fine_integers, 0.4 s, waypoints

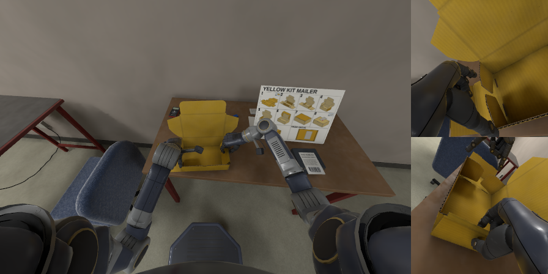R 490 -108 57, 0 18 -98, 10 98 17, 3, tips 13 33 123, 17 58 123, 7 45 63, -10 43 56, -22 41 51. L 450 122 104, 7 1 -100, -98 -16 -7, 72, tips 15 12 123, 15 -106 124, 6 -44 75, -10 -40 67, -21 -39 60. Base. Head 0 52. Camera 109 0 665, 62 0 -78, 0 -100 0
48982,-10814,5682,-1510,-31156,-2751,322,1301,3332,12342,1658,5813,12258,673,4494,6290,-1011,4291,5596,-2184,4149,5105,45026,12220,10429,-23547,19986,-725,7185,1501,1223,12298,1480,-10568,12364,593,-4355,7472,-991,-3992,6682,-2132,-3872,6022,0,0,0,-11,8994

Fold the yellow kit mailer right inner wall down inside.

48890,-10938,5400,-1505,-31136,-2700,0,2077,6350,11034,2207,3024,10673,667,4516,6366,-1021,4306,5556,-2087,4174,5187,44357,12379,8297,-23682,19129,-1144,7177,1556,1250,12323,1474,-10558,12375,591,-4353,7461,-1003,-4011,6628,-2132,-3874,5945,10,-14,-1,-8,8994
